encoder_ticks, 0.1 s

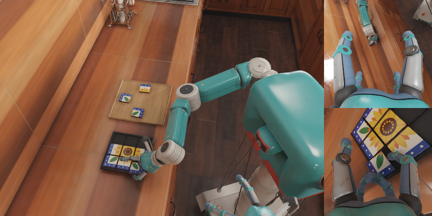R joints 80 18 -61 70 35 -96 -93, 629 -87 36, 57 -30 -77, -68 36 -64, 46, tips 0 -76 122, 36 0 123, 0 -17 79, -36 0 123. L joints 79 64 -13 83 -61 104 -142, 444 267 376, 14 -73 -67, -92 16 -37, 126, tips 0 73 123, 73 0 123, 0 -73 123, -73 0 123. Torso joints 419. Base. Camera 687 465 1076, -18 -61 -77, -96 28 0
2953,2250,1359,2842,2443,955,989,46,0,-76,122,36,0,123,0,-17,79,-36,0,123,2951,2781,1901,2997,1355,3237,429,126,0,73,123,73,0,123,0,-73,123,-73,0,123,419,0,0,2048

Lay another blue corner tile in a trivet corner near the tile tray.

2965,2243,1351,2824,2451,937,967,46,0,-77,122,36,0,123,0,-17,79,-36,0,123,2952,2781,1900,2997,1355,3237,430,126,0,73,123,73,0,123,0,-73,123,-73,0,123,419,0,0,2048
